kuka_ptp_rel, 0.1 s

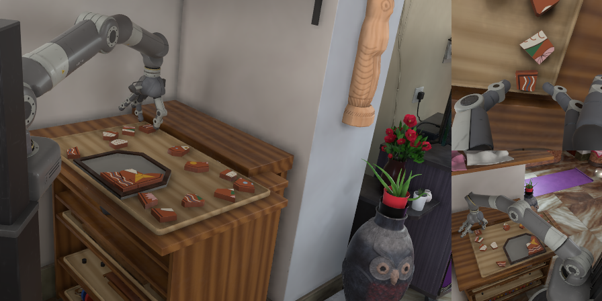R joints 19 67 4 43 -25 81 -90, 787 -217 52, 3 3 -100, 65 76 4, 65, tips 0 -45 176, 30 125 157, 0 43 178, -30 125 157. Torso joints 710. Base. Camera -999 -486 706, 92 -2 -38, 3 -99 10

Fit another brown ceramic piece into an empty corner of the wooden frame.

PTP_REL {A1 0.00, A2 0.16, A3 0.01, A4 -0.03, A5 0.05, A6 -0.17, A7 0.07}
GRIP(64.2)
SET_thumb({thumb_x 0.0, thumb_y 1.7, thumb_z 0.0})
SET_middle({middle_x 0.0, middle_y -1.9, middle_z 0.0})
